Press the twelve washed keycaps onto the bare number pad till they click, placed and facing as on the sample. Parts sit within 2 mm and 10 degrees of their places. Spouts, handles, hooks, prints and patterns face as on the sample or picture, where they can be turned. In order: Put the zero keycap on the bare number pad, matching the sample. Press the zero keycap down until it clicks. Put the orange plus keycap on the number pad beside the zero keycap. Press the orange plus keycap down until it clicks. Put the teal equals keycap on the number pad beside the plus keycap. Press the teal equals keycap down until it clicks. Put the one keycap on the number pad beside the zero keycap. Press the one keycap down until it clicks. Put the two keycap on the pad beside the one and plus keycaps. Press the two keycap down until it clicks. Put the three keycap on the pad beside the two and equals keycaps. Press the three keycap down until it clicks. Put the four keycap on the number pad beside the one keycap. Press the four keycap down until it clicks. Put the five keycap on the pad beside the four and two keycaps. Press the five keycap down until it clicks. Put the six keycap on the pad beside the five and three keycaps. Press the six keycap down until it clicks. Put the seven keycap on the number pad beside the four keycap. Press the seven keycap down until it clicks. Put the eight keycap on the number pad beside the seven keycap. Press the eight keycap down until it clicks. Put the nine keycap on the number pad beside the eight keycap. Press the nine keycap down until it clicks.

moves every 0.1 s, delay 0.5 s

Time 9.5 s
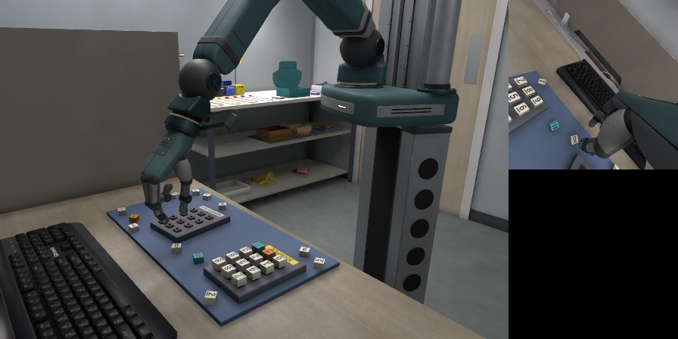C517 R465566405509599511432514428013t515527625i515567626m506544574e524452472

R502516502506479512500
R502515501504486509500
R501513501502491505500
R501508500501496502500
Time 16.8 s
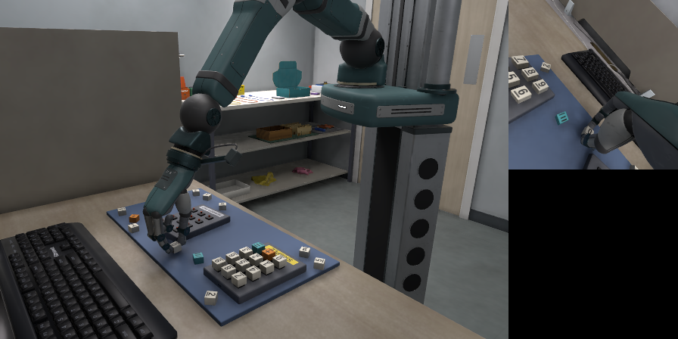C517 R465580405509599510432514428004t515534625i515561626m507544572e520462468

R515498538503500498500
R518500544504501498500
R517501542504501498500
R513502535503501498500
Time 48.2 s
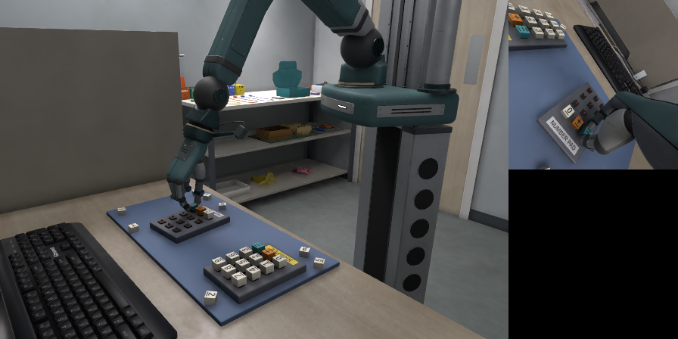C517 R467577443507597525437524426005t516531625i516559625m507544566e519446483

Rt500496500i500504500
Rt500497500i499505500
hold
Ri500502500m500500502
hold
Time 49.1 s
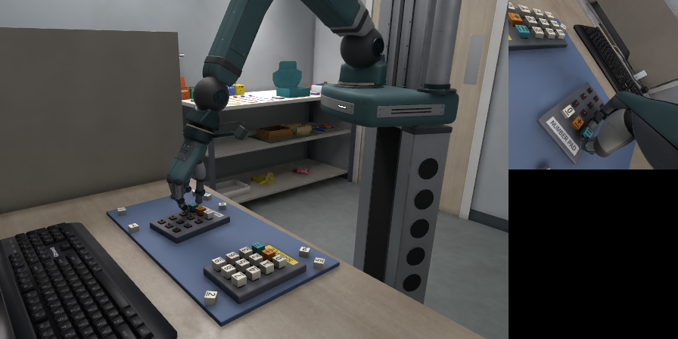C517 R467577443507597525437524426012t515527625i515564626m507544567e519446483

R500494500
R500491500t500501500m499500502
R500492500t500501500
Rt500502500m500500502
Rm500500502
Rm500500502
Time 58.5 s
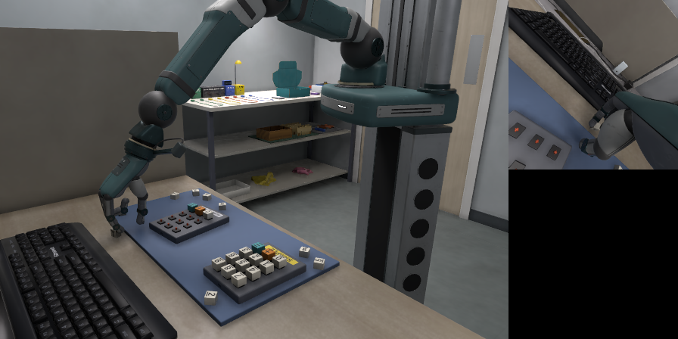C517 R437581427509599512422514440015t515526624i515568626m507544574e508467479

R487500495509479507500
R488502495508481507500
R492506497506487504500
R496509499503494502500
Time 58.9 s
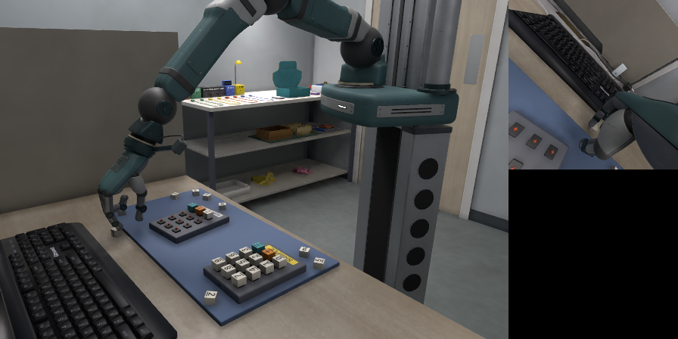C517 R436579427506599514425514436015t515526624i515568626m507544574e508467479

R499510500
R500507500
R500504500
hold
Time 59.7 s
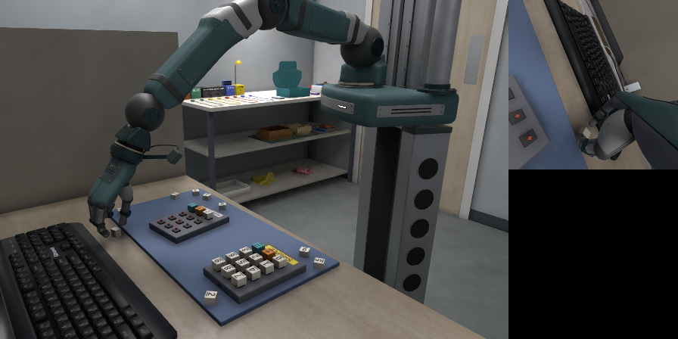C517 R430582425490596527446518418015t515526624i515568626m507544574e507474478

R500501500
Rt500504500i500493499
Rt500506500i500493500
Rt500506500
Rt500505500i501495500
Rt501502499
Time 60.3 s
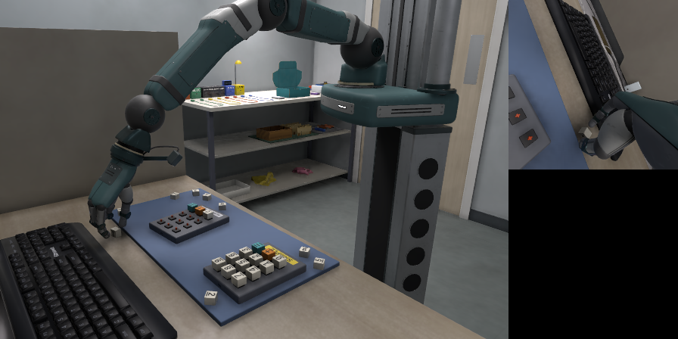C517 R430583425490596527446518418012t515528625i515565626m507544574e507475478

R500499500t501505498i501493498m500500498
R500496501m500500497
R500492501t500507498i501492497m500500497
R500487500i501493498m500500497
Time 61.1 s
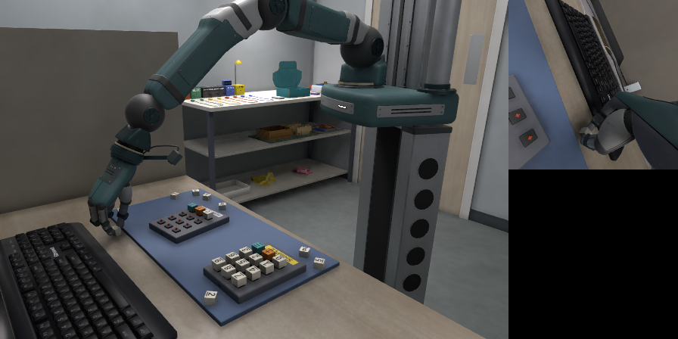C517 R430582425490596527446518418002t515533624i516557626m507544572e507474478

R518494499497522485500
R525496499496531481500
R529496499497538479500
R532497500499541479500t501507499m500500499
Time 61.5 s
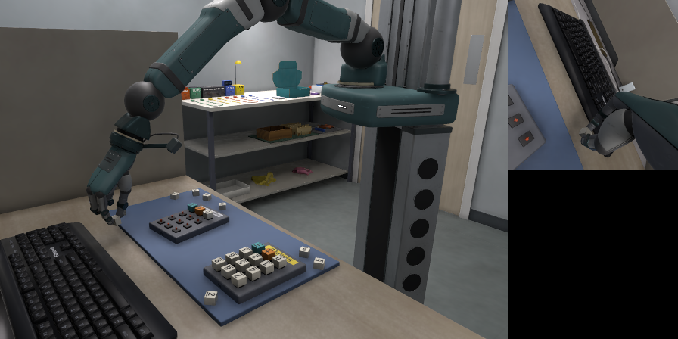C517 R431575425494596526442518420002t515533624i516557626m507544568e508469478

R533499500501542480500
R534500500504542481500
R534500500506542483500
R535500499509542485500
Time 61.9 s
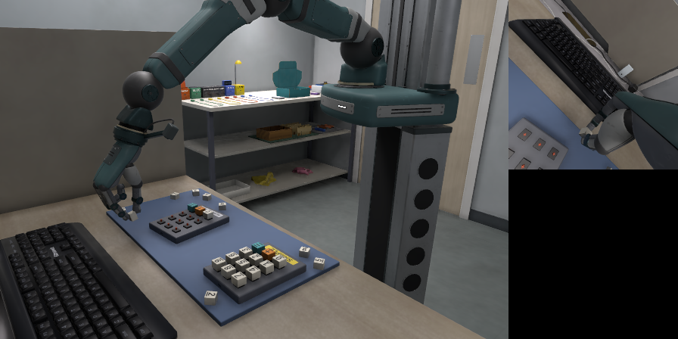C517 R442573425528595516420532449002t515533624i516557626m507544568e509467478

R536500499511541487500
R536501499514541489500
R536501498516540491500
R538502498518538493500
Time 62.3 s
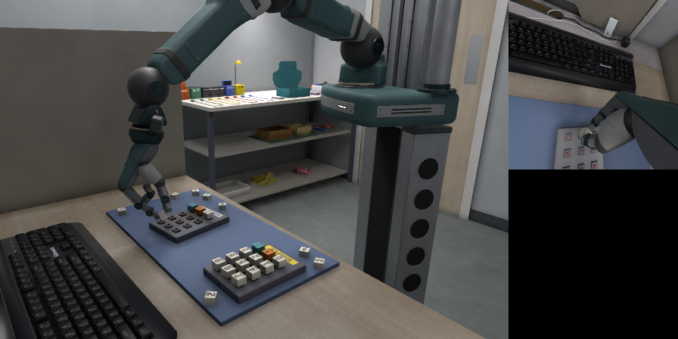C517 R458573424556583492417556503002t515534625i516557626m507544567e512465476

R538502498521537495500
R538502497523535498500
R537502496524533500500
R533503497522527502500
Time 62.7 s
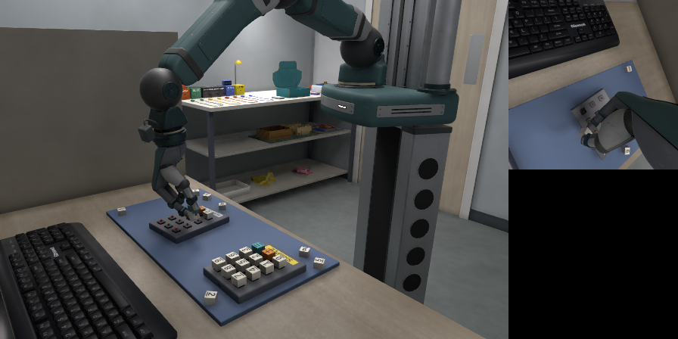C517 R471572422559577474441563551002t515534625i516557626m507544567e514464473

R526505497519521503500
R517509499513514503500
R510511499508508502500t502507498
R504511500504504501500
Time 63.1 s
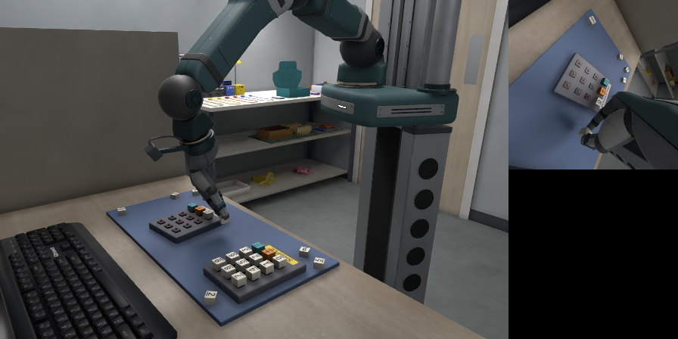C517 R487573421547583470483542589002t515534625i516557626m507544567e520465467

R500509500
R499505501
hold
R500500500
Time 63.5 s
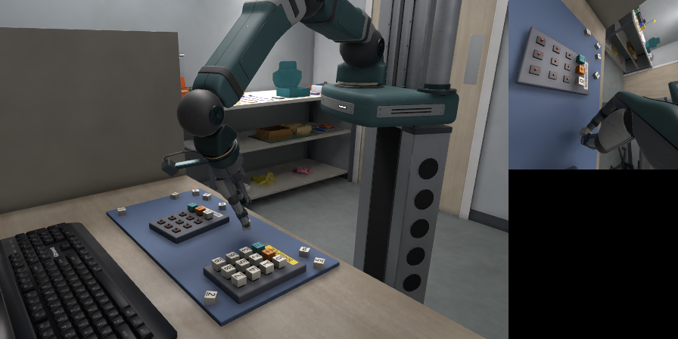C517 R497577420535591480508518598002t515534625i516557626m507544567e524471460

hold
hold
hold
R500502501
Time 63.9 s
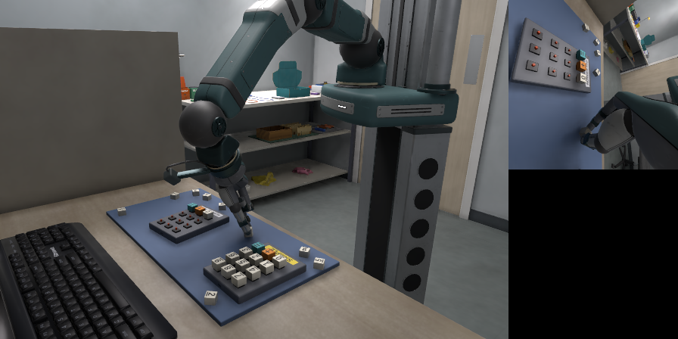C517 R497579420535592480510517598002t515534625i516558626m507544567e524473460

R500503501
R500503500
R500502500
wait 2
Rt501503499i501496499
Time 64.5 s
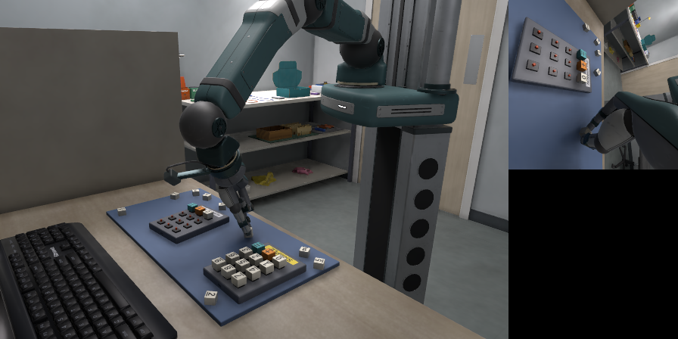C517 R497580420535592480510517598002t515534625i516558626m507544567e524474460

R500501500500499499500t501500500i500501500
Rt500498500i500502500
R500499500500500500500t500496500i499504500
R500495500500501501500t500490499i499511499m500500502
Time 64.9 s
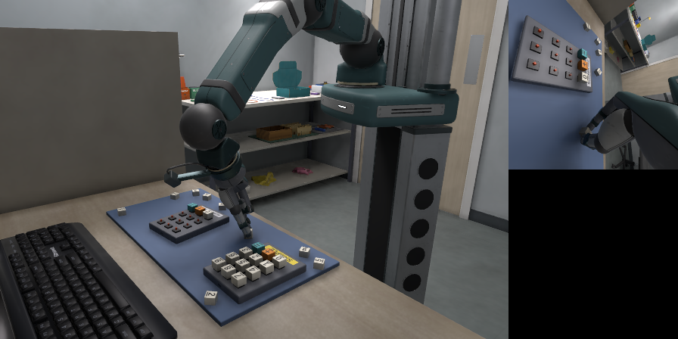C517 R497581420535592480510517598002t515534625i516557626m507544567e524474459

R500492500t500492499m500499503
R500490500t500496500i500506500m500498504
R500489500499499500500t500501500m500499504
R500490500497498501500
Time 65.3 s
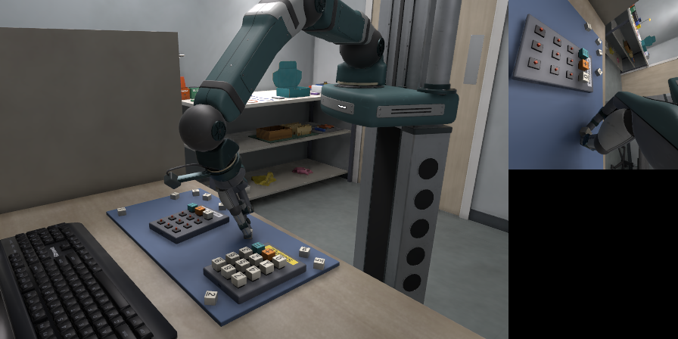C517 R497581420536591481509517598006t515531625i516559626m507544567e524475459

R500491501493495501500t500501500
R500493502486490503500m499501502
R500496503479484506500
R500497503473478510500
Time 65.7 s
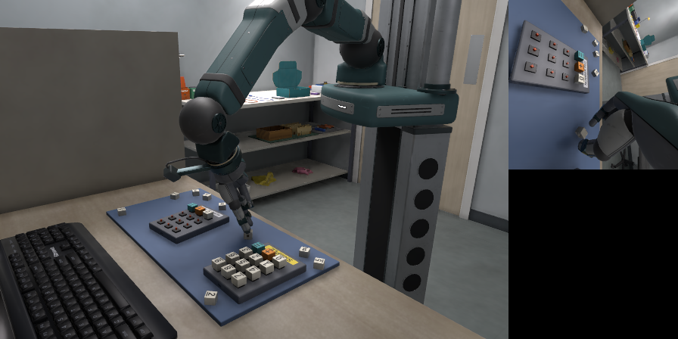C517 R497577420535592480509518598016t515524624i515569626m507542571e525471460

R500498503470473515500
R500499503471470519500
R501499502473469522500
R500500502476469526500
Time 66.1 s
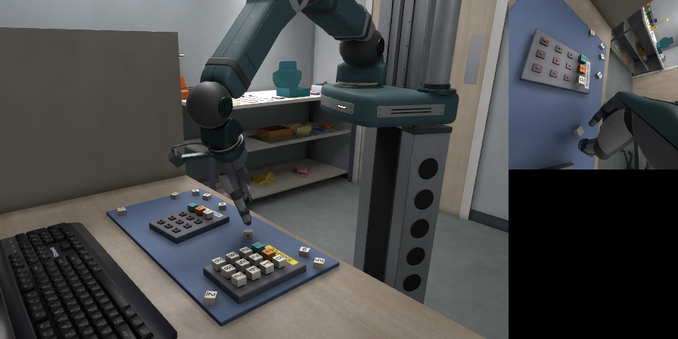C517 R497574420534588468494536593015t515525624i515568626m506543573e527459464

R500501502478469529500
R500502502481470532500
R501502501484473534500
R501503501487478532500
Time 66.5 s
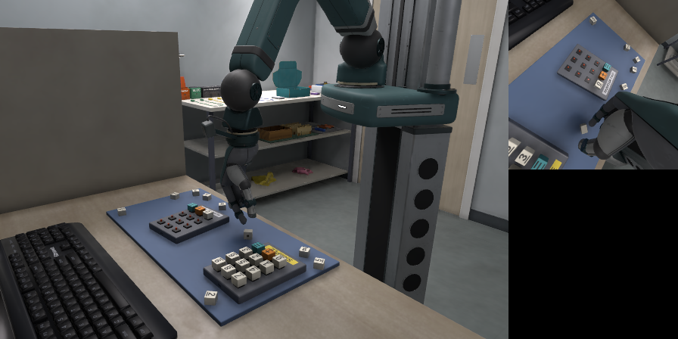C517 R497574421532579448454561564016t515525624i515568626m506543574e530446472

R501505500490483528500
R501508500494489519500
R501511500496494512500
R501514500
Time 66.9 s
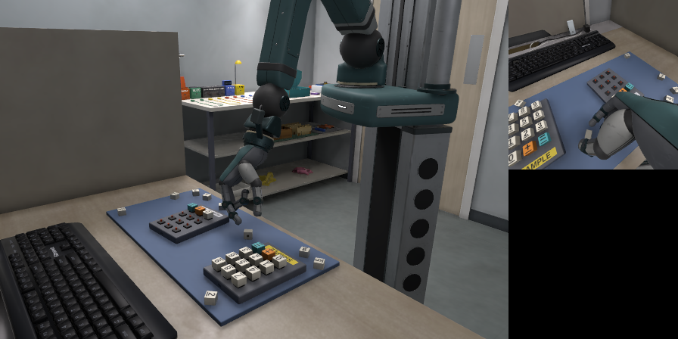C517 R497574421523575438408537511016t515525624i515569626m506543574e531442475

R500515500
R500513499500500500500
R500509500
R500505500
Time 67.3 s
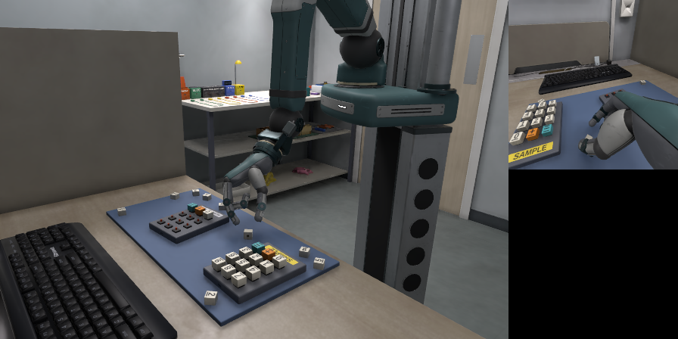C517 R497576421512574434401508491016t515525624i515569626m506543574e527450470

hold
hold
hold
hold
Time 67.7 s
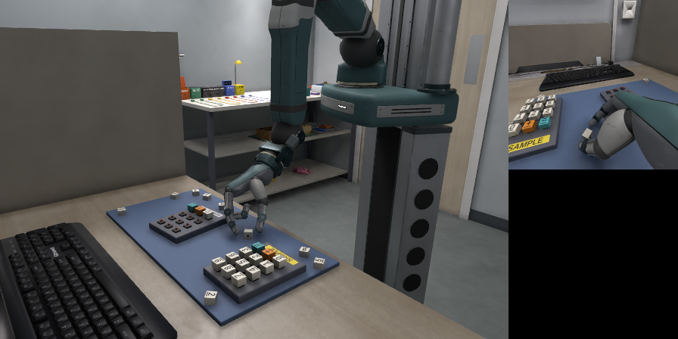C517 R497582421511574433401506490016t515525624i515569626m506543574e526455468

R499500500t500505500i500493499
R499501500
Rt500505500i500494500
Rt500504500i500495500
Rt499504500i500495500
Rt500502500i500498500
R500498500t500504499i500496499
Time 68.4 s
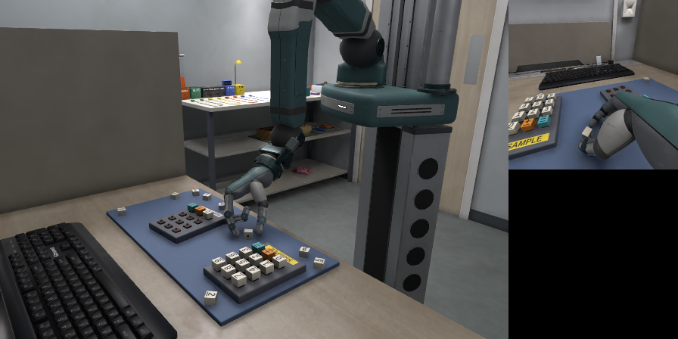C517 R497582421511574433401507491014t515526624i515567626m506543574e525456468

R500497500501499500500t501508497i501492497m500500497
R500496499507496501500
R499497498514490502500t501509498i502491497m500500497
R499497496521483505500m500500497
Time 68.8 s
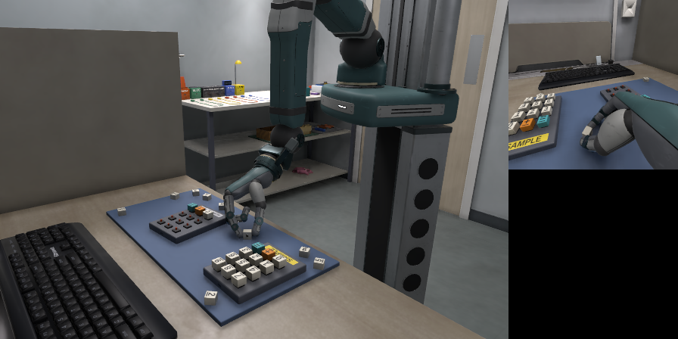C517 R497582421511574433401507491006t515531625i515560626m506543574e525456468

R499496494526476507500m500500497
R500497494526472509500m500500497
R501497495523470510500
R502498495520469511500m500500497
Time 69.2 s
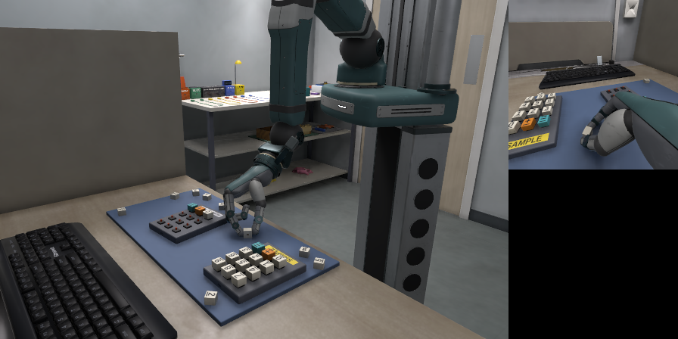C517 R497581421513578439401506487005t515532624i516559625m506543571e527452469

R502498495517469513500
R503499496514468514500m500500497
R503500497513468515500
R504500498511467517500m500501498
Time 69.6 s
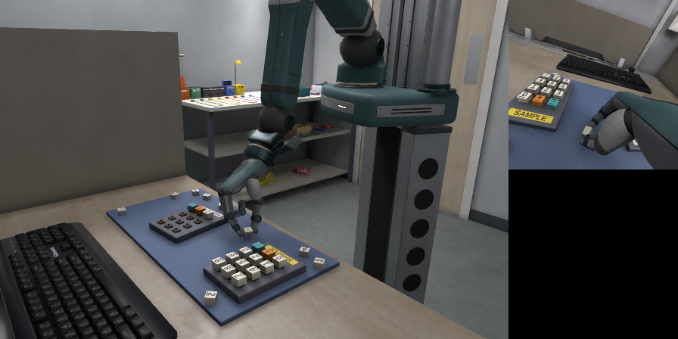C517 R497581420519595476411506455004t515532625i516559625m506544568e530447471

R505501499509467518500
R505501500507468520500
R506502500505469523500
R506503501503470525500
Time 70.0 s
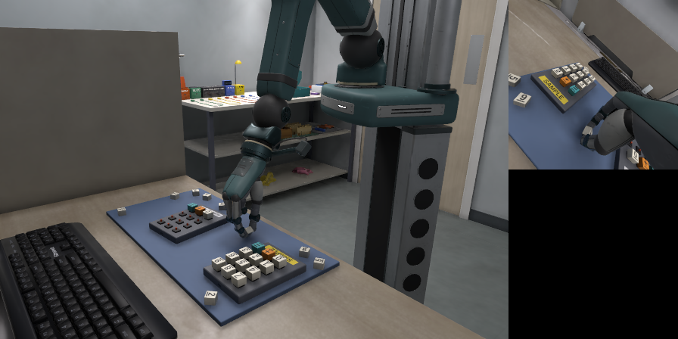C517 R497581420506600503435506424004t515532625i516559625m506544565e532446470

R505504502501472527500
R504504502499478525500
R504504502499485519500
R502503502499492510500
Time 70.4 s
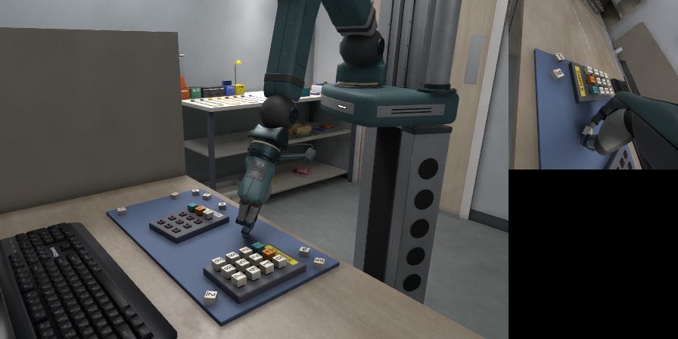C517 R498581419471595512480506402005t515532625i516559625m506545564e534446468

hold
hold
R500500500500500500500t502509498i500492498m500500499
hold
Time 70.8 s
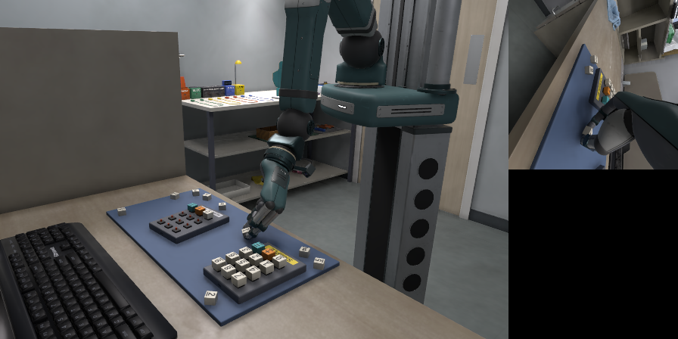C517 R498582420437578496514507401005t515532625i516559625m506545563e535451464

hold
hold
R500501500
hold
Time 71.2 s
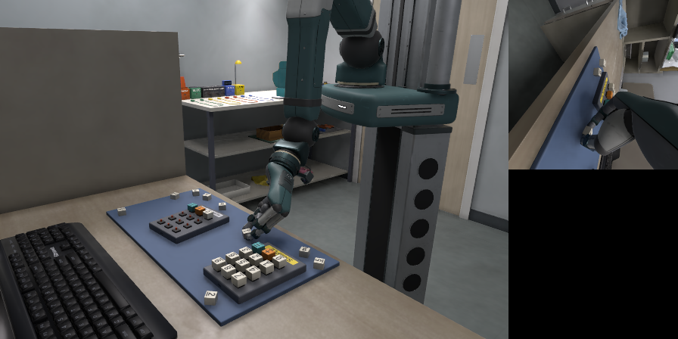C517 R499582420433574493518507402005t515532625i516559625m506545563e534452464

hold
hold
Rt501504499i501495499
R500500500500499501500t500501500i500499500
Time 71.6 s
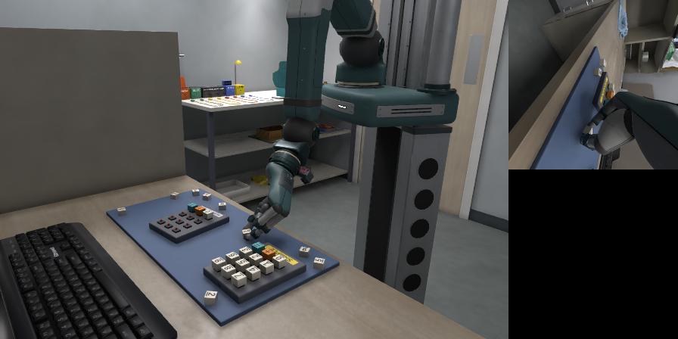C517 R499582420433574493518507402005t516533625i515560626m506545563e534452464

Rt500498500i500502500
R500499500500500500500t500496500i500504500
R500499501500501499500t500492499i500508499m500500502
Rt499494499m500497504
R500500500t499497500i499503500m500499507
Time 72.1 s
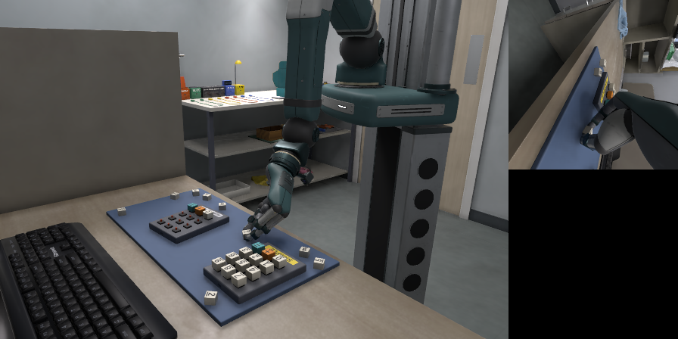C517 R499582420433574493518507402005t516533625i515561626m506545563e534452464

Rm500500506
Ri500499500m500501505
R500497500m500499503
R500494500t500501500m500499503
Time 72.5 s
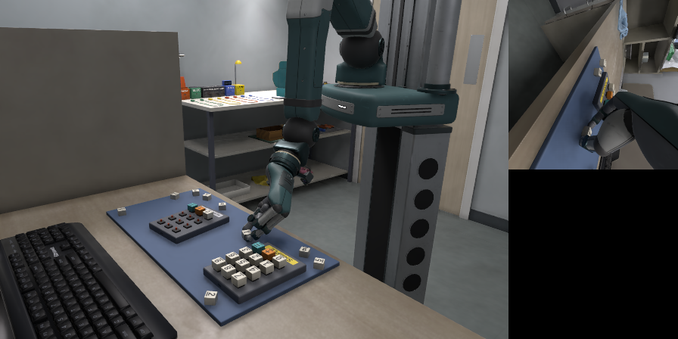C517 R499582420433574493518507402013t516527624i516566626m506544564e534452464

R500490500m500500502
R499487500m500501502
R499489500499502497500
R499493500498506494500
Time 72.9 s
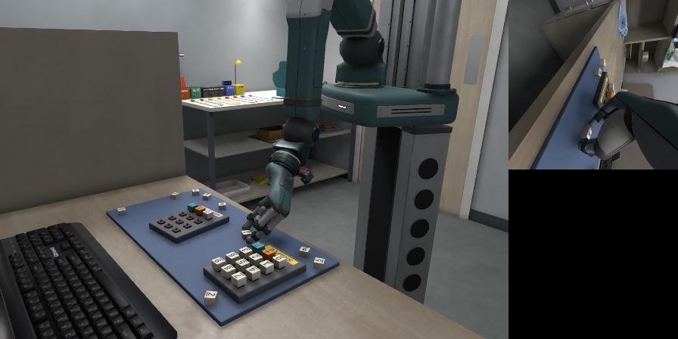C517 R499582420433574493518507402015t515525625i515568626m506543571e534451464

R498496500496512488500
R496497499494518482500
R494497499493525476500
R494497499492530472500
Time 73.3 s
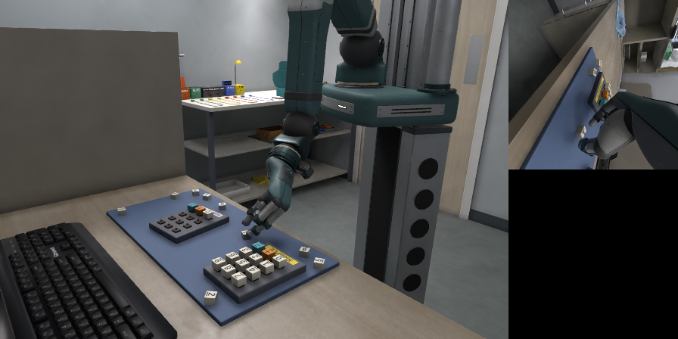C517 R499578420433574493518507402014t516526625i515568626m506543573e535448465

R494497499491534471500
R493498500491535471500
R493499501491536472500
R494500501492536474500
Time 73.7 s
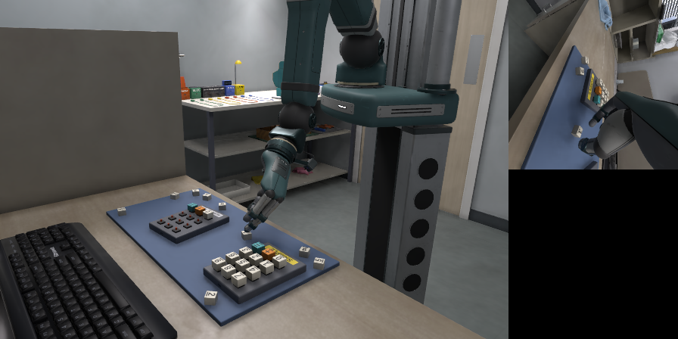C517 R498577420449586500498498400015t516526625i515568626m506543574e535444469

R495501501493532478500
R495501502495527483500
R496502502497519489500
R498503501498511493500
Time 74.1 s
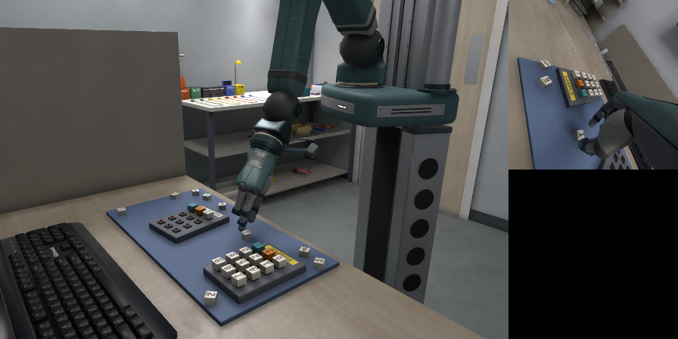C517 R497576419485599503455496411015t516526625i515568626m506543574e534443471

R499507500499505497500
R500510500
R500510501
R500508501
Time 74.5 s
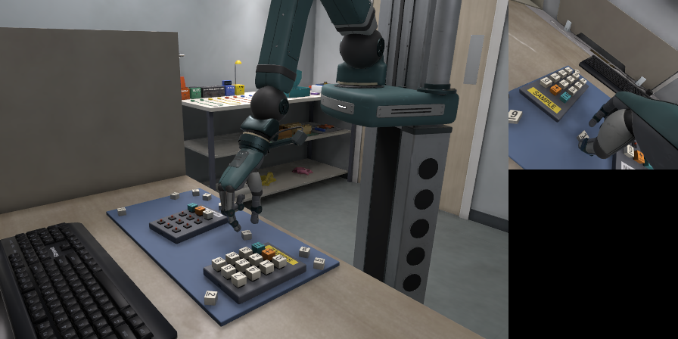C517 R496577419519598491418511443015t516526625i515568626m506543574e532443473

hold
hold
R500500500
hold
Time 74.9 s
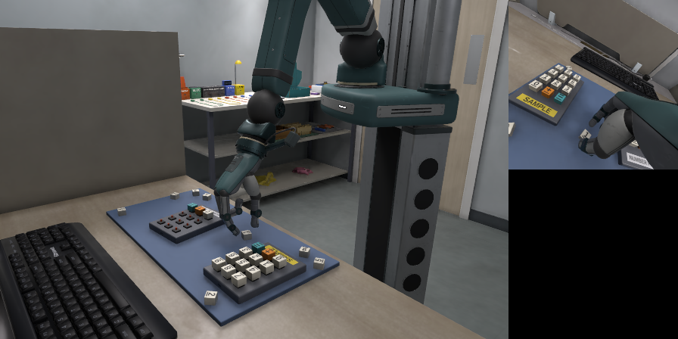C517 R496579419523597489415514449015t516526625i515568626m506543574e531445472

hold
hold
Rt500506500i500494500
R500500499500499500500
Ri500494500
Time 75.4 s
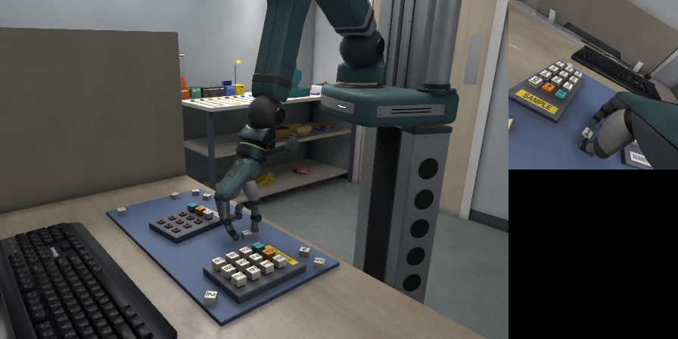C517 R496581420522597489415514449015t516526625i515568626m506543574e530447471

R500500500501499500500t499505500i500494500
R501500500504492503500t500505500i501494500
R501500498507483506500t500503499i501496499
R502500496511473510500m500500498
R503500497513467512500i500498498
R503500498510470512500i500498499m500500497
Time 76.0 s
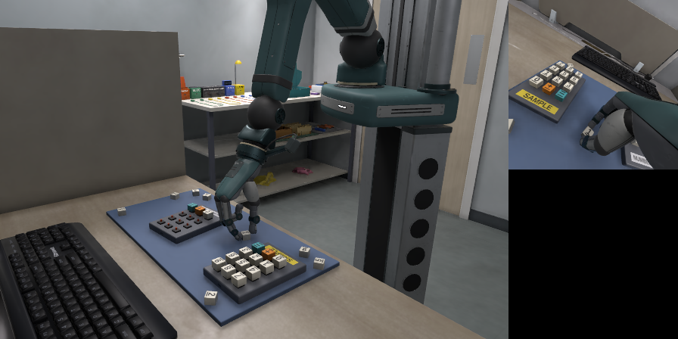C517 R496582419522597489416514448007t516531625i515563626m506543574e530447471

R503500498507477510500
R502500499504487506500
hold
hold
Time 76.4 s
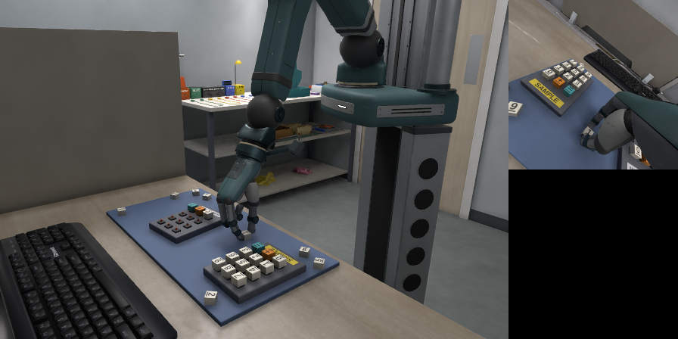C517 R496582419512599507433513427006t515532625i516561626m506543573e531447470

R501500500500500500500t500502499
R501500500500499500500t500501500i500499500
R500500500t500499500i500501500
R499499500500501499500t500497500i500503500
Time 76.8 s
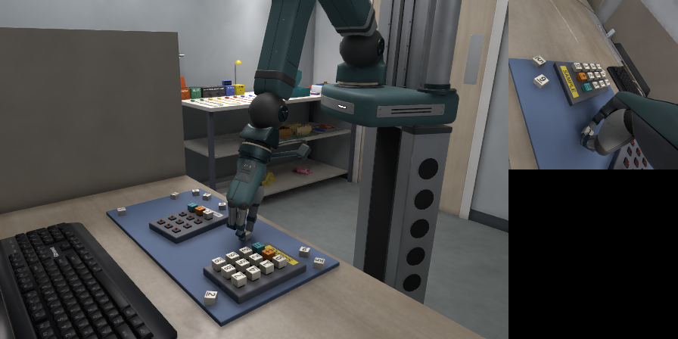C517 R496581419497599517454514412006t515532624i516561626m506544571e532447469

R498499501499505498500t500495500i500505500
R498500501498508497500t500495500i499506500m500500502
R498500501497509496500i499504500
R498500501497509496500t500499500m500500502
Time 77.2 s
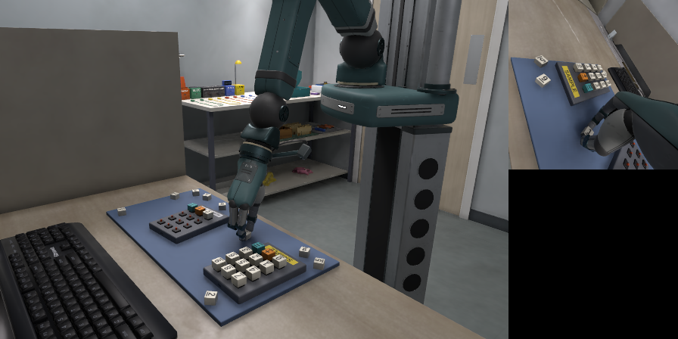C517 R497581419497598517455514412006t515532624i516562626m506544571e532447469

Rm500500502
hold
R500500500500500500500
hold
